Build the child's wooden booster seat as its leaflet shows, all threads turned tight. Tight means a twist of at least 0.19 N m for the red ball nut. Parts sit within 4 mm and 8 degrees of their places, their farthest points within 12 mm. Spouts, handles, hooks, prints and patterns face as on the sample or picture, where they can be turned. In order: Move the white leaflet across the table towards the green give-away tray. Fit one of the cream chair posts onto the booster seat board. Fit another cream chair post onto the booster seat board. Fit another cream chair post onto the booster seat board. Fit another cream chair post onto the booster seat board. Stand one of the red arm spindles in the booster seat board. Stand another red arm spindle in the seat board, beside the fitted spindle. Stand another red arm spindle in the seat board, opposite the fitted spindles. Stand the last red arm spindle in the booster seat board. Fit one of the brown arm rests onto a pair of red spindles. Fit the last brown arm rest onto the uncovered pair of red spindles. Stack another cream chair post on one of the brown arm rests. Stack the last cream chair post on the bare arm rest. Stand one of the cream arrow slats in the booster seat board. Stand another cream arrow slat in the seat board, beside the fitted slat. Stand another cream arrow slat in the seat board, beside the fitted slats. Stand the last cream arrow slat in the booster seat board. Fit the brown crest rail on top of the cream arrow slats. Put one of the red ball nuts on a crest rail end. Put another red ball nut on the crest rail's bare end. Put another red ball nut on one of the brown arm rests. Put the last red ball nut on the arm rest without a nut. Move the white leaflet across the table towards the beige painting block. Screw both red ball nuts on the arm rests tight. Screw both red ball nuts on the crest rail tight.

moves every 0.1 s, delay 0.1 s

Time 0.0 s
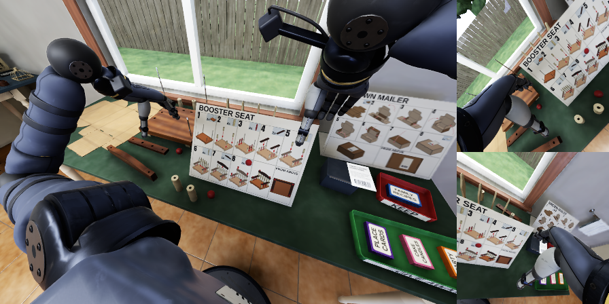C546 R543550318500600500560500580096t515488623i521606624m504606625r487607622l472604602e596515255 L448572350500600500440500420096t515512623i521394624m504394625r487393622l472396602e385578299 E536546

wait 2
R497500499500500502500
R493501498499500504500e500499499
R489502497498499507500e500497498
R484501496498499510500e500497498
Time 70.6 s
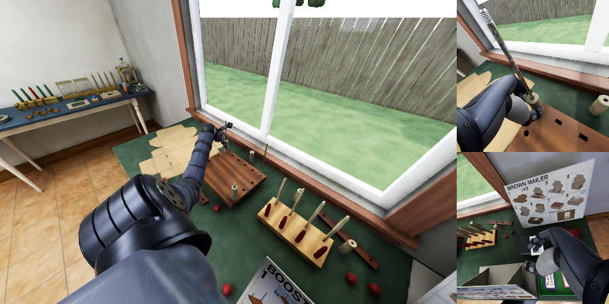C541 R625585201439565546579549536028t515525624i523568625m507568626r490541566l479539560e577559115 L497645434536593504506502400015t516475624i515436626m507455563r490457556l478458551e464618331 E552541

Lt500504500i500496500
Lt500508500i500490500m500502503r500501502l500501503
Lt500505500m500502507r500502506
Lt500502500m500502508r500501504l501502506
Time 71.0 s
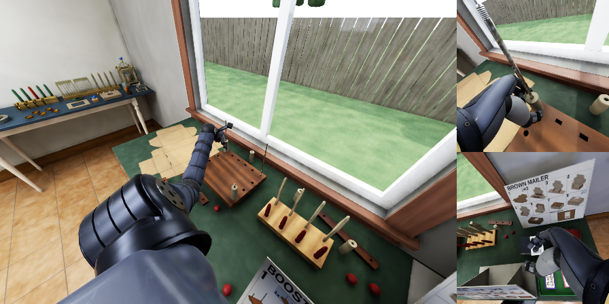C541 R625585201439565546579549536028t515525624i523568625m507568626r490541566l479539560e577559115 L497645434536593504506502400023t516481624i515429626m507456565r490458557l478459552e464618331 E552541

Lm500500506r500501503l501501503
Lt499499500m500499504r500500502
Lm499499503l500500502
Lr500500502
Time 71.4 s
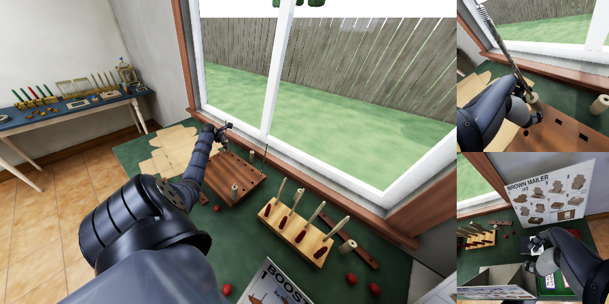C541 R625585201439565546579549536028t515525624i523568625m507568626r490541566l479539560e577559115 L497645434536593504506502400025t515481624i515425625m507457573r490459562l478460556e464618331 E552541

Lm500500501r500500502
Lr500500502l501500502
L499498500r500500502
L496492499
L493484499r500501501l500500501
L490475497r500501501
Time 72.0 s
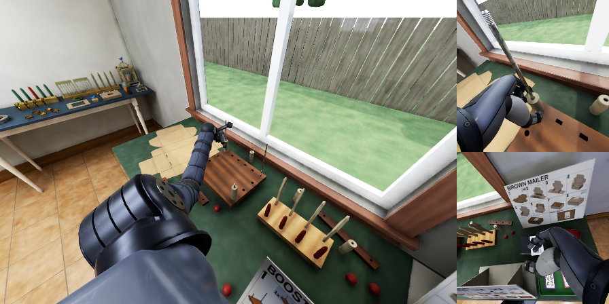C541 R625585201439565546579549536028t515525624i523568625m507568626r490541566l479539560e577559115 L496644434536593504506502400025t515481624i516425625m506457574r490459565l479461559e463618331 E552541

L487467494
L484463488
L482462484
L483465482
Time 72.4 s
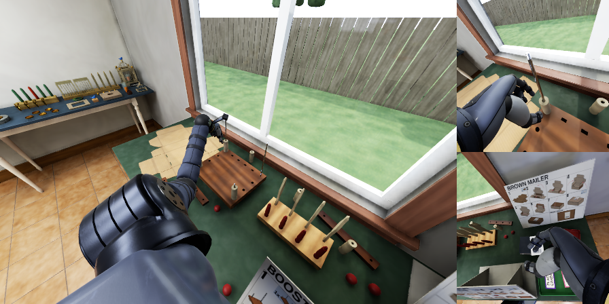C541 R625585201439565546579549536028t515525624i523568625m507568626r490541566l479539560e577559115 L490630431536593505507502400025t515481624i516425625m506457574r490460566l478461560e459617331 E552541

L485469483
L489477488
L493485493
L497493496
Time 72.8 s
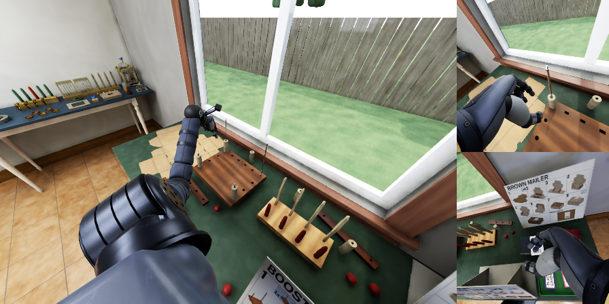C541 R625585201439565546579549536028t515525624i523568625m507568626r490541566l479539560e577559115 L483616424536593505507503400025t515481624i516425625m506457574r490460566l478461560e454616331 E552541

L499498499
hold
hold
B500500501
B500500510
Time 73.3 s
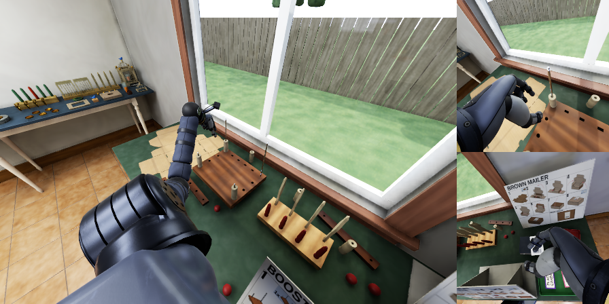C541 R625585201439565546579549536028t515525624i523568625m507568626r490541566l479539560e577559115 L483615423536593504506502400025t515481624i516425625m506457574r490460566l478461560e454616331 E552541

B500500527
R500500502 L498500500 B500500545
L497501501 B500500556
B500500560
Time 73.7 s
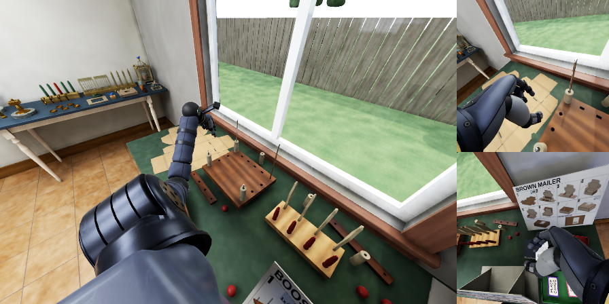C541 R625585201439565546579549537028t515525624i523568625m507568626r490541566l479539560e574559113 L482615423536593504507502400025t515481624i516425625m506457574r490460566l478461560e456616332 E552541

B500500556
B500500546
B499500531
hold
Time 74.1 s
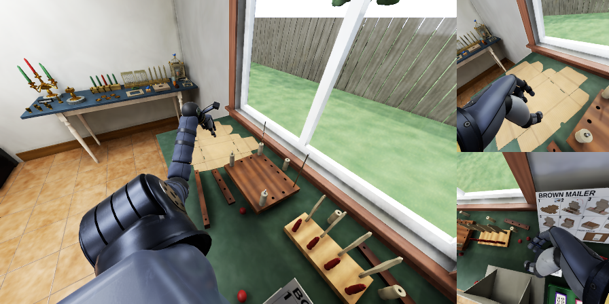C541 R625585201439565546579549536028t515525624i523568625m507568626r490541566l479539560e576559114 L482615423536593504507502400025t515481624i516425625m506457574r490460566l478461560e455616332 E552541

R500500498 L502499499
R500500498
hold
hold
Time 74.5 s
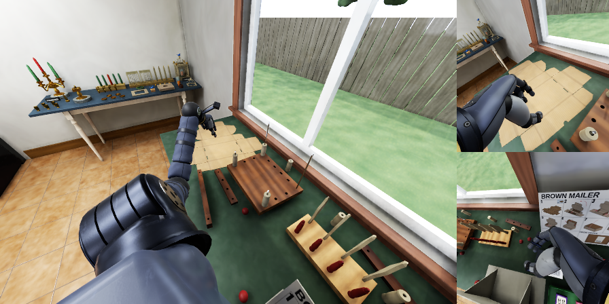C541 R625585201439565546579549536028t515525624i523568625m507568626r490541566l479539560e577559115 L483615423536593504506502400025t515481624i516425625m506457574r490460566l478461560e454616332 E552541

hold
hold
L500500500
hold
hold
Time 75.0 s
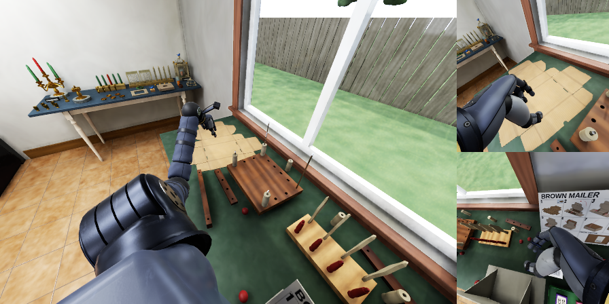C541 R625585201439565546579549536028t515525624i523568625m507568626r490541566l479539560e577559115 L483615423536593504506502400025t515481624i516425625m506457574r490460566l478461560e454616331 E552541

E498500
E482503
E453508
E419513
E392518
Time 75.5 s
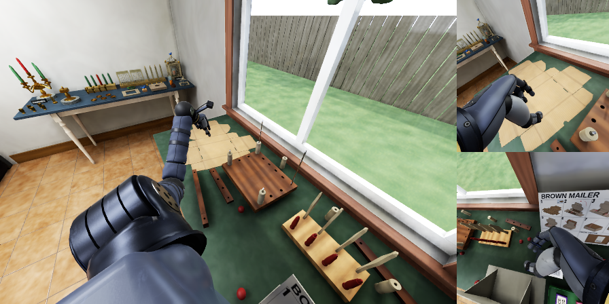C542 R627585215434565538575549545028t515525624i523568625m507568626r490541566l479539560e589558125 L461615420535593508518502402025t515481624i516425625m506457574r490460566l478461560e443615326 E545542

E379520
E382520
E403516
E437511
